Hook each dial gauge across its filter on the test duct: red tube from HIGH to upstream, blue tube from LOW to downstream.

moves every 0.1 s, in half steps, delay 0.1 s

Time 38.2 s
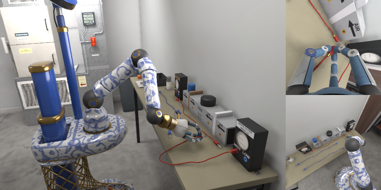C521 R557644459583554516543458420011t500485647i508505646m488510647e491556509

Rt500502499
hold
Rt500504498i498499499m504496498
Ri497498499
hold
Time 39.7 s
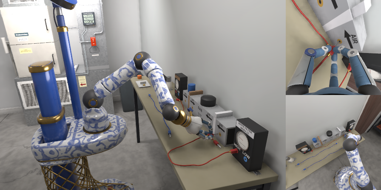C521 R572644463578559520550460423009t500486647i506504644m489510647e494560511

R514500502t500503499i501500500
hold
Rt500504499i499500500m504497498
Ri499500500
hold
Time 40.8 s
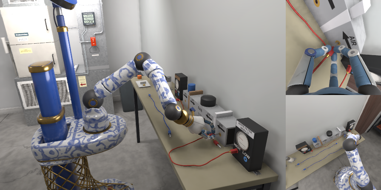C521 R575644463578559520550460423010t500485647i508504645m488509647e495560511

R486500498t500503499m502498499
R469500496t500505498i498499499m505497498
R453498490i497498499
R444500487i498499499e490488496
R448500489m503496498e491490498
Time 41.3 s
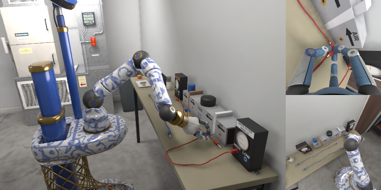C521 R567644462579559520549459423009t500486647i507504645m489510646e493558510

R457498491t500503499i501501500e494490495
R465498491t500502499i502501501m501496499
R476500494m501497499
R487500496t500502499i502501501
Rm501497499
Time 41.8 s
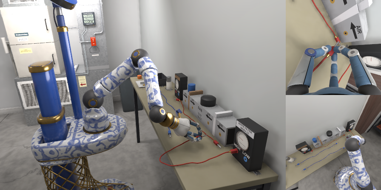C521 R557644460579559520550459423010t500485647i508504645m488510646e491555509

R500500500m502497499
Rt500503499i499500500
Ri498499499m503496498
Rm504496498
Rm503497498
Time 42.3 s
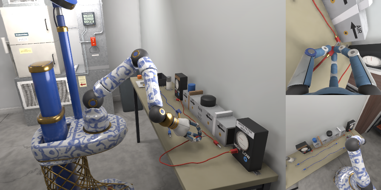C521 R557644460578559520550459423010t500485647i508504645m488510646e491555509

Ri501500500m502497499
Rt500502499
Ri502501501m501497499
R503500500
R521502503499502501500
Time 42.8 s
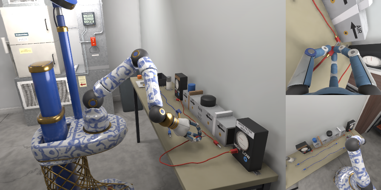C521 R557644460578559520550459423011t500485647i508504645m488510647e491555509

R539504508t500503499i499500500m503497499
R549504512500504503500m503497498
R550502510t500504498e509516516
R544502510500504500500t500503499
R537502506m501497499
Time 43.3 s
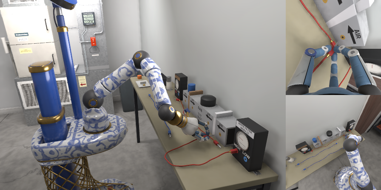C521 R568645462578560518549460422010t500485647i508505645m489510646e493558511

R529500504m502497499
R523500504
R517498505t500502499i501500500m501497499
R514498502
R507500501
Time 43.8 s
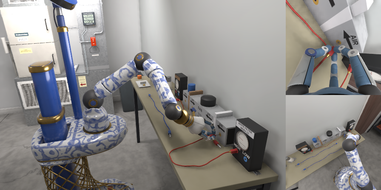C521 R575645463578560517548460422010t500485647i508505645m488510646e495561512

R503500500
Rt500503499m502497499
Ri499500500m503497499
Rt500504498
hold
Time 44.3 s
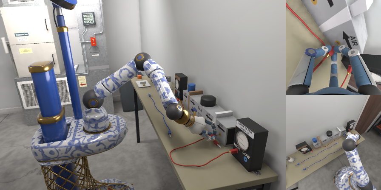C521 R576645463578560517548460422011t500485647i508505645m488510647e495561512

Rt500503499m502497499
Rt500502499i501500500
Rt500503499i499499500m503496498
R506498503t500507497i495497497m508493495
R513498504t500512494i489494493m514490491
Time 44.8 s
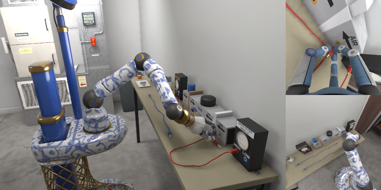C521 R576645463578560517548460422010t500486647i508504645m488510647e495561512

R517498505t500514493i487493491m516489490
R522500506t500515492i487493491m517488489
R527502508t500517491i486492490m520486486
R532504507t500520489i484490488m524485483e509516508
R529504507t500522486i482490486m527484479
